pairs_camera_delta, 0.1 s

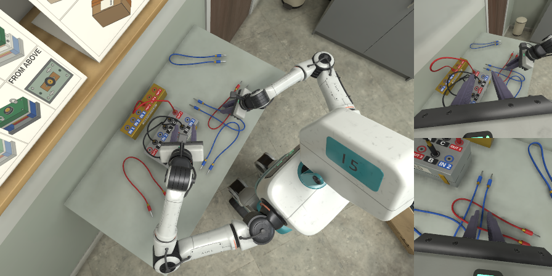R 86 -144 1099, -47 4 88, 33 -92 21, 22. L -78 -33 797, -2 -53 85, 100 -3 0, 50. Base. Camera 1085, 0 -22 -97

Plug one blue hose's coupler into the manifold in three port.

R: position x=-4 y=+4 z=+26 rotation rx=+0.1 ry=-0.3 rz=+0.1 | L: position x=+0 y=+0 z=+0 | base forward=+0 left=+0 turn_left=+0.0
